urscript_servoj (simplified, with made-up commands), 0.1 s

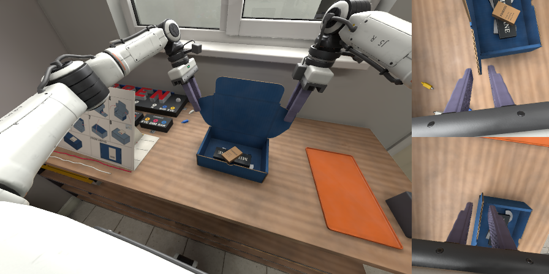R joints 99 7 -85 36 -87 100 -61, 617 -119 978, -2 5 -100, -100 -2 2, 30. L joints 90 28 -76 44 101 -95 -72, 617 212 946, -3 -37 -93, -100 2 2, 30. Torso joints 305. Base. Camera 147 25 1275, 67 22 -71, 32 -95 0
right: servoj([1.7294, 0.1261, -1.4824, 0.6363, -1.5114, 1.7527, -1.0661])
right: rq_move(194)
left: servoj([1.5775, 0.4861, -1.3198, 0.7730, 1.7686, -1.6625, -1.2601])
left: rq_move(194)
set_torso([0.305])
set_base([0.000, 0.000, 0.0000])

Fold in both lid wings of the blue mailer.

right: servoj([1.7303, 0.1250, -1.4818, 0.6355, -1.5107, 1.7536, -1.0659])
left: servoj([1.5738, 0.4815, -1.3008, 0.7672, 1.7528, -1.6726, -1.2603])
set_base([0.000, 0.000, -0.0001])
